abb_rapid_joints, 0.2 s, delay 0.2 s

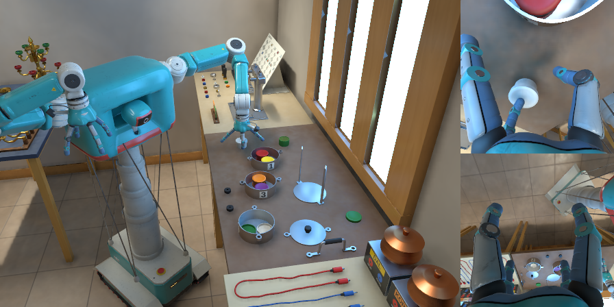R joints 91 86 -49 124 123 -107 -24, 314 -301 1161, 0 0 -100, 0 100 0, 126, tips 0 -73 123, 72 0 123, 0 72 123, -72 0 123. L joints 50 93 -77 125 -102 62 1, 310 422 827, -2 1 -100, 69 -72 -2, 69, tips 0 41 123, 96 0 109, 0 -42 123, -96 0 109. Torso joints 438. Base. Camera 1339 -745 1761, -58 61 -54, 74 68 -3
T_ROB_R: MoveAbsJ [91.2,85.8,-49.4,123.6,123.4,-107.0,-23.6], vmax, fine, tool0;
T_ROB_R: g_MoveTo 126.1;
T_ROB_R: Set_thumb [0.0,-72.6,123.2];
T_ROB_R: Set_index [72.4,0.0,123.3];
T_ROB_R: Set_middle [0.0,72.4,123.3];
T_ROB_R: Set_ring [-72.4,0.0,123.3];
T_ROB_L: MoveAbsJ [50.1,93.2,-77.3,125.2,-102.1,61.7,1.1], vmax, fine, tool0;
T_ROB_L: g_MoveTo 68.9;
T_ROB_L: Set_thumb [0.0,40.8,122.9];
T_ROB_L: Set_index [95.9,0.0,108.8];
T_ROB_L: Set_middle [0.0,-41.5,122.9];
T_ROB_L: Set_ring [-96.0,0.0,108.6];
Set_torso [437.6];
Set_base [0.0,0.0,0.0];

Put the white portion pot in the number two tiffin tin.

T_ROB_L: MoveAbsJ [49.0,97.9,-76.9,121.3,-87.1,59.9,-13.6], vmax, fine, tool0;
T_ROB_L: Set_thumb [0.0,40.4,123.0];
T_ROB_L: Set_index [95.6,0.0,109.3];
T_ROB_L: Set_middle [0.0,-41.0,124.2];
T_ROB_L: Set_ring [-95.8,0.0,108.5];
